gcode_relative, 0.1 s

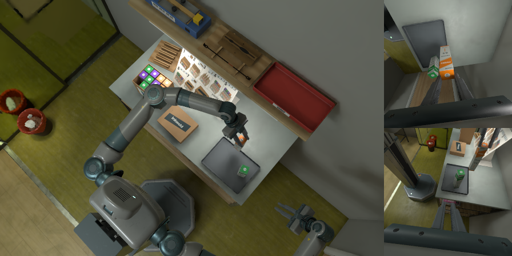R 525 -508 263, -2 57 -82, 100 4 0, 16. L 659 -169 282, 1 -50 -86, 100 1 0, 40. Base. Camera 275 -261 1723, 17 22 -96, 68 -74 -5

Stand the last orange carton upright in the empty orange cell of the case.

T2 G91 G1 X-4.1 Y23.0 Z5.3 A0.0 B0.0 C0.0 S37.8
